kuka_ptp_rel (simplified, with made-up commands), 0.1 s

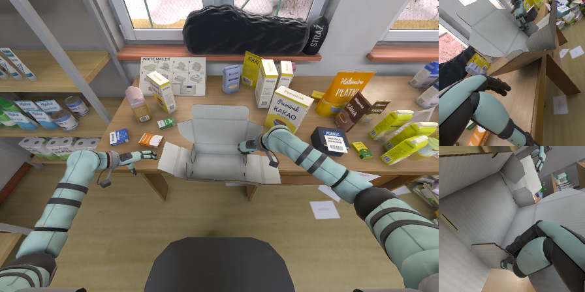R joints 39 36 -42 90 76 -60 -30, 513 -108 815, 31 -6 -95, 18 98 0, 0, tips 11 30 104, 18 38 104, 3 41 103. L joints 10 35 2 90 99 -77 -38, 454 310 805, 14 -19 -97, -59 77 -24, 81, tips 13 13 102, 18 -92 103, 4 -92 104. Torso joints 277. Base. Head 0 48. Camera 113 2 1397, 60 0 -80, 0 -100 0

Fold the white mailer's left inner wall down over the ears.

L: PTP_REL {A1 -0.69, A2 -1.23, A3 -0.96, A4 2.13, A5 -2.95, A6 1.63, A7 1.97}
